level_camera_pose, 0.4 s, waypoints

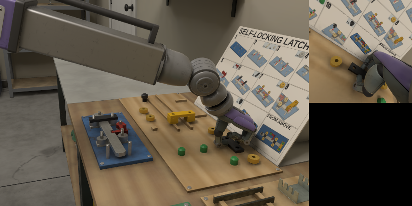R 207 381 707, -2 100 6, 96 0 27, 3, tips 18 30 104, 18 65 104, 7 32 74, -8 28 68, -16 30 59. Base. Camera 376, 1 35 94, 100 -3 0
R552595427498600506596500527003t500500500i500500500m500500500r500500500l500500500 B500500500

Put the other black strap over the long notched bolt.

R552594427498600506596501527000t501505498i501494498m500501496r500500495l500501498
